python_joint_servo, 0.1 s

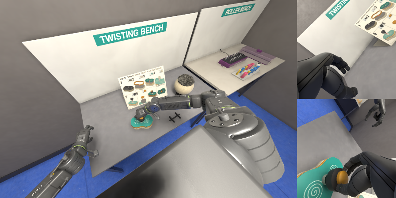R joints 35 53 -73 100 60 -31 -40, 443 -171 124, 28 -9 -96, 21 98 -3, 26, tips 13 18 104, 20 57 105, 5 56 105, -8 35 47, -18 34 43. L joints 16 51 -59 116 -21 -42 69, 468 150 191, 43 -7 -90, -84 32 -43, 41, tips 12 -12 104, 20 -66 106, 5 -67 105, -8 -34 55, -18 -33 50. Torso joints 927. Base. Head -31 52. Camera 116 -39 790, 53 -32 -79, -52 -85 0
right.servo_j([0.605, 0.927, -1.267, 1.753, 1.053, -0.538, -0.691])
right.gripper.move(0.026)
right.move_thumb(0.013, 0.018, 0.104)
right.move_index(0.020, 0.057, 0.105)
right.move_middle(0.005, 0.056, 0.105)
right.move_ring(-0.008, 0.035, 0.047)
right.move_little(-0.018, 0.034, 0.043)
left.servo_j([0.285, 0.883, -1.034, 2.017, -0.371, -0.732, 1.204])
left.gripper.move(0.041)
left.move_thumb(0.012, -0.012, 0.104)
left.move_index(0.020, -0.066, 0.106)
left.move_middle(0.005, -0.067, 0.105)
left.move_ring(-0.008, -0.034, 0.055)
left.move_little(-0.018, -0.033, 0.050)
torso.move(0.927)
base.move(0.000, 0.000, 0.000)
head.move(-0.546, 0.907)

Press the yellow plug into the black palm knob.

right.servo_j([0.605, 0.926, -1.267, 1.752, 1.050, -0.542, -0.689])
right.gripper.move(0.012)
right.move_thumb(0.013, 0.032, 0.101)
right.move_index(0.019, 0.050, 0.104)
right.move_middle(0.005, 0.051, 0.103)
left.servo_j([0.288, 0.883, -1.035, 2.016, -0.368, -0.733, 1.202])
left.gripper.move(0.042)
left.move_little(-0.017, -0.033, 0.049)
head.move(-0.545, 0.907)
